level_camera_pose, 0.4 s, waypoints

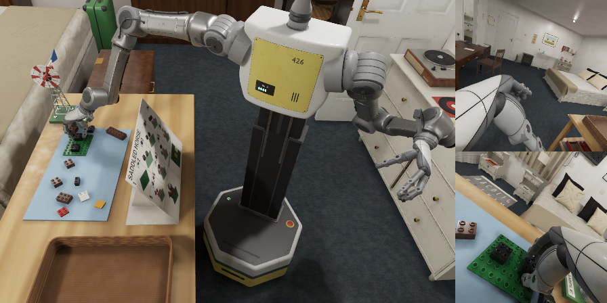R -597 1028 1043, -2 100 -1, -100 -2 -4, 25, tips 15 28 133, 25 69 135, 7 69 134, -12 47 60. L 527 708 601, -78 59 -20, -20 6 98, 104, tips 9 10 133, 25 -112 135, 6 -113 135, -11 -113 131. Camera 1066, 5 72 69, 100 -7 0
R351757511498600499400498496025t500500500i500500500m500500500r500500500 L632677400422559480480506598104t500500500i500500500m500500500r500500500

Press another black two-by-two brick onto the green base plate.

R351759511499600499400499496010t504534488i499484495m499484494 L631677400422559480480506598104
